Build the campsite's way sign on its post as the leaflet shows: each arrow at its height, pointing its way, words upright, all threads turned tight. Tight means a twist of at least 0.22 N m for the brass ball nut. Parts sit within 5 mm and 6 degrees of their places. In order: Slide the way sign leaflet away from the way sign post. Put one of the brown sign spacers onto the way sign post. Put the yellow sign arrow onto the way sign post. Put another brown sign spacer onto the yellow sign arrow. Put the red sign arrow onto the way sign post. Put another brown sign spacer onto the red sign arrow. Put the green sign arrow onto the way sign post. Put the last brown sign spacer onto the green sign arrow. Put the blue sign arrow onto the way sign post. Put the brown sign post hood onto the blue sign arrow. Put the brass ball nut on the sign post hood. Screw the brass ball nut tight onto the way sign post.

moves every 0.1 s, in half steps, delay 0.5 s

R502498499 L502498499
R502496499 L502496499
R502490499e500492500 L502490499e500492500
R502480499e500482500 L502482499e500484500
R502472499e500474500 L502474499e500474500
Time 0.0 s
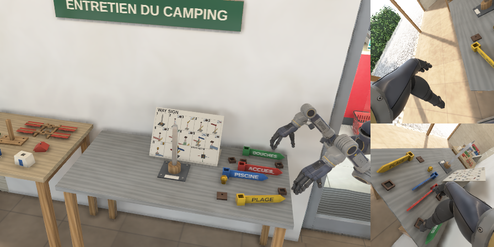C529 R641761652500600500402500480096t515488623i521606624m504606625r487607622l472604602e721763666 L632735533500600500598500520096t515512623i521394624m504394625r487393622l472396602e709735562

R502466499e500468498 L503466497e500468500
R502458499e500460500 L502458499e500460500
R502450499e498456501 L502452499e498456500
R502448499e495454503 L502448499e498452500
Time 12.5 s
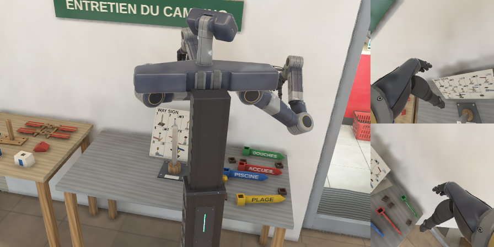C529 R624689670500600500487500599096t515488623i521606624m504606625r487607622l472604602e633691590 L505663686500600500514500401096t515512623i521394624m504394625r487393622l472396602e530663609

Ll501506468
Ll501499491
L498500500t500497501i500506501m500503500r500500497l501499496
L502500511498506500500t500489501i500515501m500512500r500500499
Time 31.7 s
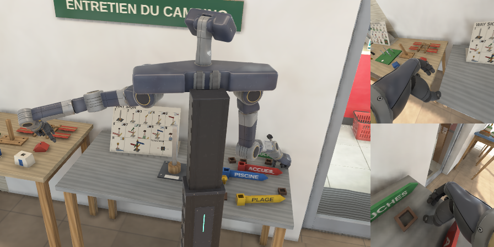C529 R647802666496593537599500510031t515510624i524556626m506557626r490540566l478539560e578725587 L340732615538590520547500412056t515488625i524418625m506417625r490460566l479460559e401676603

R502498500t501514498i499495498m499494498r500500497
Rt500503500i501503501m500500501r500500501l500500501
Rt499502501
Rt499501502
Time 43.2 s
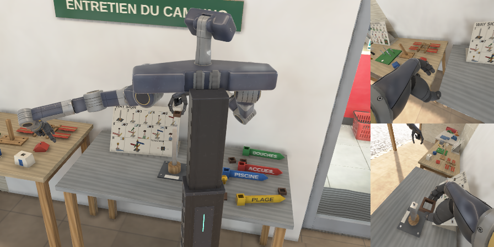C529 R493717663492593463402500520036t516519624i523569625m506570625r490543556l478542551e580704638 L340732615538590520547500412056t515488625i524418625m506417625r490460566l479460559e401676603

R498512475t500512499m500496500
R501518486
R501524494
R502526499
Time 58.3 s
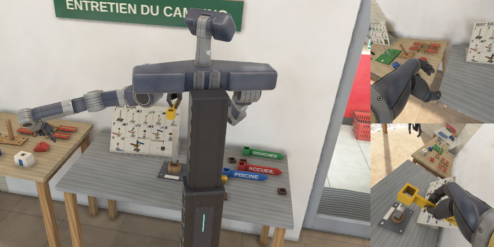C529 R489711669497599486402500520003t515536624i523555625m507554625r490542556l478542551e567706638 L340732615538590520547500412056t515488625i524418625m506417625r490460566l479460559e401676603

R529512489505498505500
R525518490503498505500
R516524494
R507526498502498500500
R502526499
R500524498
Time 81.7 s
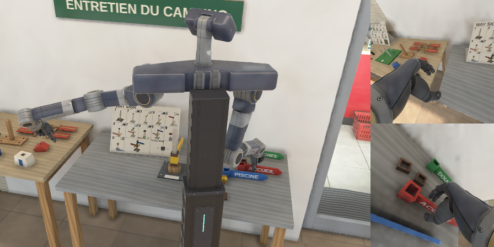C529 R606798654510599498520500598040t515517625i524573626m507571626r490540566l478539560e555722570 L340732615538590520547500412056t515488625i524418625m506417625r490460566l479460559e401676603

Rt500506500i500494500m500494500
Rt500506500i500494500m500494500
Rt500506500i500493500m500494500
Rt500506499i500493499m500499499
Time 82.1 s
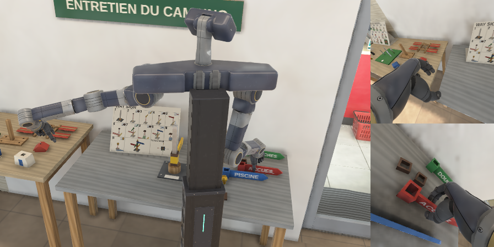C529 R606797654510599498520500598028t515522625i524566626m507563626r490540566l478539560e555722570 L340732615538590520547500412056t515488625i524418625m506417625r490460566l479460559e401676603

Rt500506499i500493499
Rt500506500
Rt500502499i499498499m499498499
Rt501508497i498496498m499494498r500500498l500500498
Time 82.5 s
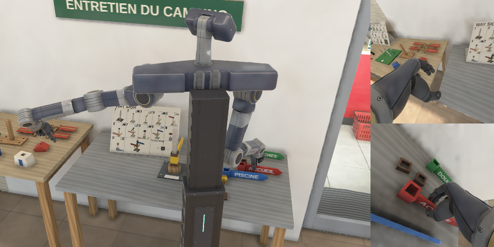C529 R606797654510599498520500598013t515529625i524559626m507557626r490540566l478539560e555722570 L340732615538590520547500412056t515488625i524418625m506417625r490460566l479460559e401676603

Rt501514495i498493497m499492497r500500497l501500497
Rt501515495i498492497m500493497
Rr500500497l501501497
Rr500500497
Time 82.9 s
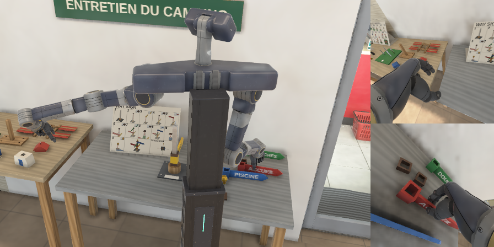C529 R606797654510599498520500598006t515534625i525554626m507556625r490540566l478539560e555722570 L340732615538590520547500412056t515488625i524418625m506417625r490460566l479460559e401676603

R502500499l500500498
Rr500500497l500500498
R502498499
R502486499r500501497l500501498
R502470499
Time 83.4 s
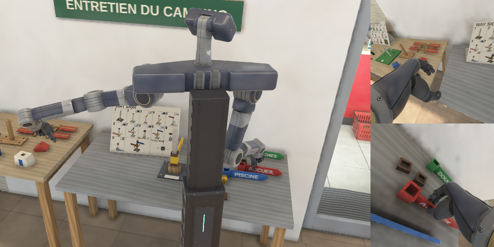C529 R606797654510599498520500598003t515535624i523553625m507553624r490540563l479540557e555722570 L340732615538590520547500412056t515488625i524418625m506417625r490460566l479460559e401676603

R502448499r500501498l500501498
R498428500
R489410502500496500500
R478402507498492500500r500501499l500501499
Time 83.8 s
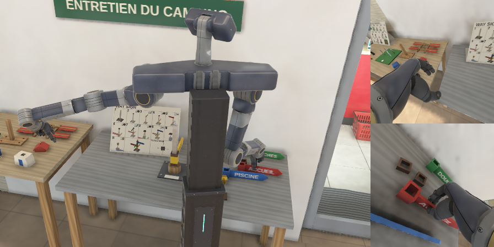C529 R606797654510599498520500598003t515535624i523553625m507553624r490540559l479540554e555722570 L340732615538590520547500412056t515488625i524418625m506417625r490460566l479460559e401676603

R456408514496484501500e497498495
R433418521496476501500
R419426528494470501500r499502499
R413430530494466501500
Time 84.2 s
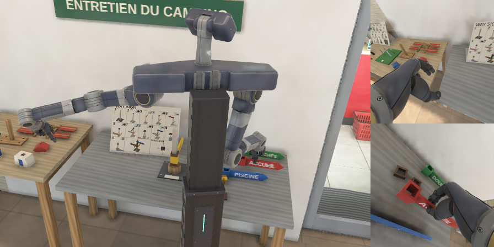C529 R605784654510599498520500598003t515535624i523553625m507553624r490541557l478541552e553721568 L340732615538590520547500412056t515488625i524418625m506417625r490460566l479460559e401676603

R408430531494466499500
R406430531494466499500
R404428533494466499500
R404426533494464499500
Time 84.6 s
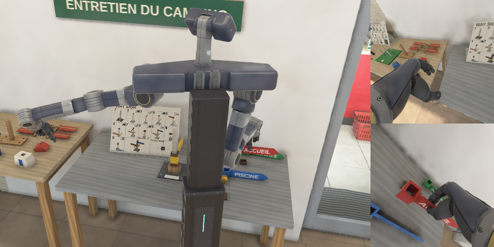C529 R593765658511599497506502600003t515535624i523553625m507553624r490542556l478542551e553721566 L340732615538590520547500412056t515488625i524418625m506417625r490460566l479460559e401676603

R402426532494464499500
R397426533494462499500
R396426531494458499500
R397428525494456499500
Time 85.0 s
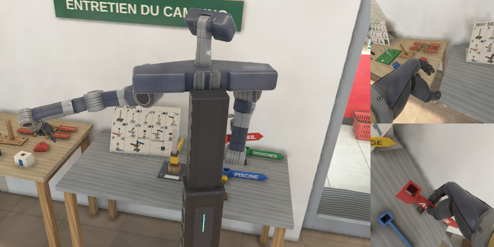C529 R573750665514599495480507598003t515535624i523553625m507553624r490543556l478542551e561723570 L340732615538590520547500412056t515488625i524418625m506417625r490460566l479460559e401676603

R404436516496454499500
R414446508498452500500e507466598
R424456498500452502500e503470575
R434466490501452502500
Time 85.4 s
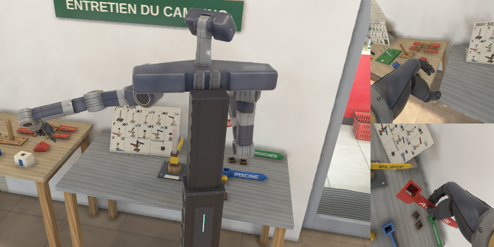C529 R550734672517598496454512588003t515535624i523553625m507553624r490543556l478542551e573725590 L340732615538590520547500412056t515488625i524418625m506417625r490460566l479460559e401676603

R444476485501450504500
R451482480501450504500
R456488477501452504500
R459490474501452504500
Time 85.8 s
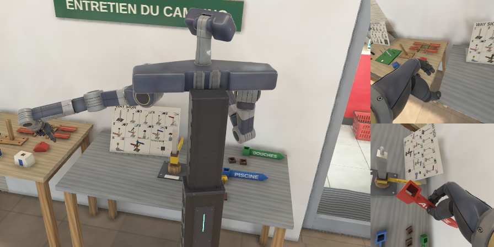C529 R530721675520598500427515566003t515535624i523553625m507553624r490543556l478542551e577719615 L340732615538590520547500412056t515488625i524418625m506417625r490460566l479460559e401676603

R459490474499450506500
R459490474499452506500m499493497
R461490474499452504500
R461490474499452504500
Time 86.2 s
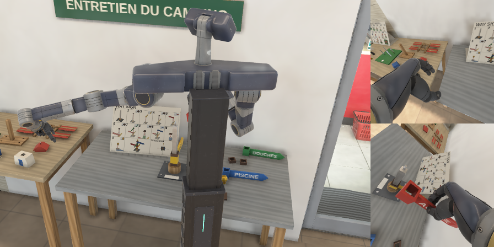C529 R517716672517598508407514535003t515535624i523553625m507553624r490543556l478542551e576715625 L340732615538590520547500412056t515488625i524418625m506417625r490460566l479460559e401676603

R461490474499454504500
R460490476499454504500
R462490477499454504500
R462490477497456505500
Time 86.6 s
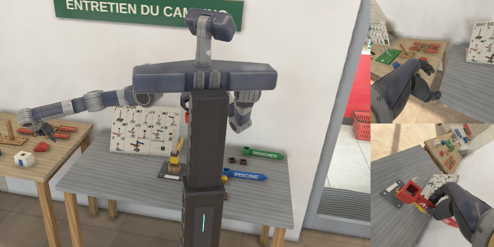C529 R507714667510599512401511499003t515535624i523553625m507553624r490543556l478542551e573712629 L340732615538590520547500412056t515488625i524418625m506417625r490460566l479460559e401676603

R464490477497456503500
R464490477497456503500
R464492477497458503500
R466492479497458503500
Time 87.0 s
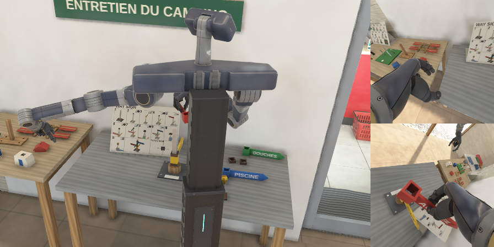C529 R498713662503599514407508464003t515535624i523553625m506553625r490543556l478542551e570708635 L340732615538590520547500412056t515488625i524418625m506417625r490460566l479460559e401676603

R466490479498458501500e476460531
R466490479498460501500e476454533
R468490480498462501500e469456526
R468492480498462501500e468456523
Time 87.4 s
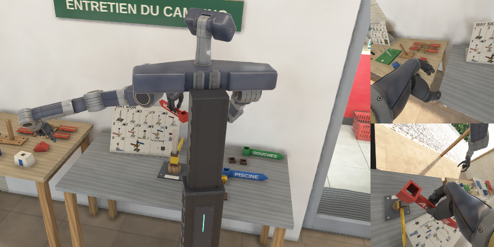C529 R489711657497599512424505435003t515535624i523553625m506553625r490543556l478542551e563703640 L340732615538590520547500412056t515488625i524418625m506417625r490460566l479460559e401676603

R470494480498464501500e465458518
R474496481498466501500
R479500485498472501500t502514495i499494498m499493496
R484508488498480501500
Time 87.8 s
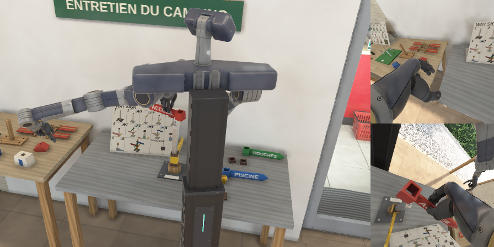C529 R481709653492599508448503415003t515535624i523553625m506553625r490543556l478542551e557695646 L340732615538590520547500412056t515488625i524418625m506417625r490460566l479460559e401676603

R491512494500488502500
R499514496500494500500
hold
R503502497
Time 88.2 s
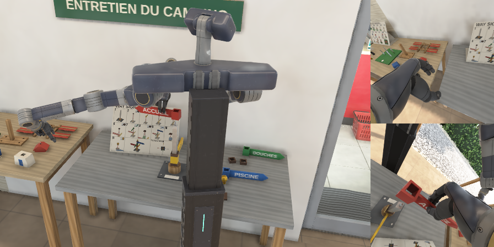C529 R474709649490599504472501404003t515535624i523553625m506553625r490543556l478542551e549687649 L340732615538590520547500412056t515488625i524418625m506417625r490460566l479460559e401676603

hold
hold
hold
hold
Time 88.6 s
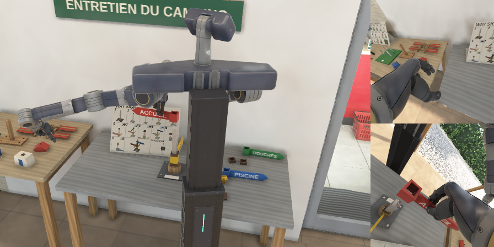C529 R472711648490599502480500402003t516535624i524554626m506553624r490543556l478542551e546685649 L340732615538590520547500412056t515488625i524418625m506417625r490460566l479460559e401676603

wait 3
R506500510497494503500
R509506521497490505500
R511512523497492505500
R510518519497494503500
R508522510498496501500
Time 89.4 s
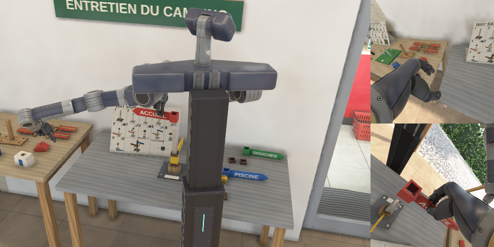C529 R472712648490599502480500402003t516535624i524554626m506553624r490543556l478542551e546686649 L340732615538590520547500412056t515488625i524418625m506417625r490460566l479460559e401676603

R504524499
R503524497
R503524497
R502522499
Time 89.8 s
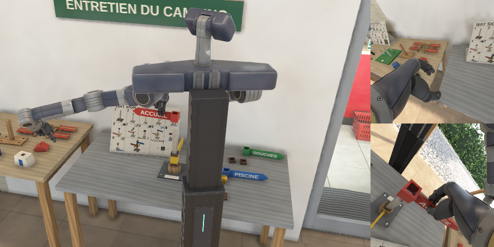C529 R473714652487599499486497401003t516535624i524554626m506553624r490543556l478542551e546685649 L340732615538590520547500412056t515488625i524418625m506417625r490460566l479460559e401676603

R502520499t500513496i498493497
R507518498
R509520496
R507524496
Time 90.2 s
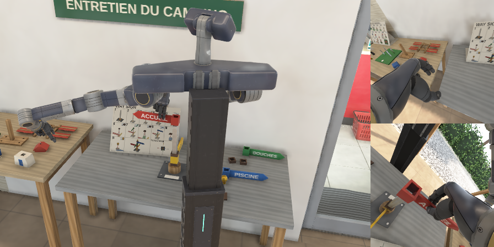C529 R473719653486599498487496401003t516535624i524554626m506553624r490543556l478542551e546687648 L340732615538590520547500412056t515488625i524418625m506417625r490460566l479460559e401676603

R505528497
R505530497
R507530498
R507520498
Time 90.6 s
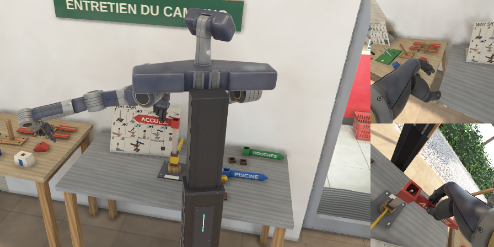C529 R474724653486599498487496401003t515534624i523553625m506552624r490543556l478542551e547688647 L340732615538590520547500412056t515488625i524418625m506417625r490460566l479460559e401676603

hold
hold
hold
R505512497
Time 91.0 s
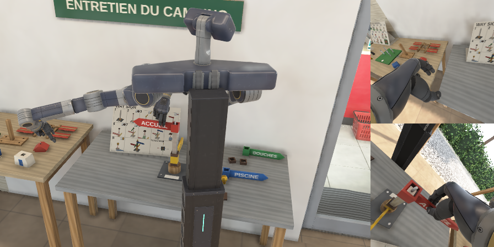C529 R474731653486599498487496401003t514534624i523553625m506552624r490543556l478542551e547691646 L340732615538590520547500412056t515488625i524418625m506417625r490460566l479460559e401676603

R505528497500500498500t502515495
R505546497
R504558499e493504494
R504566499e491506494
